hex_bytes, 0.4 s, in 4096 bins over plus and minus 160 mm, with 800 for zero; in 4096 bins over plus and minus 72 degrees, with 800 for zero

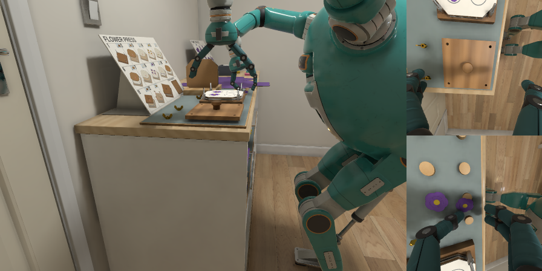R 187 182 1096, 30 95 -7, 93 -31 -21, 36, tips 0 -27 145, 12 26 146, -12 26 146. L 53 83 753, 2 100 9, 98 0 -22, 126, tips 0 91 135, 12 -90 136, -12 -90 136. Base. Camera 1016, -1 34 94, 100 4 0

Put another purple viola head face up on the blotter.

84382180B800800800B61800800800800800800800800800800800800800800800000800800800800800800800800800800800800
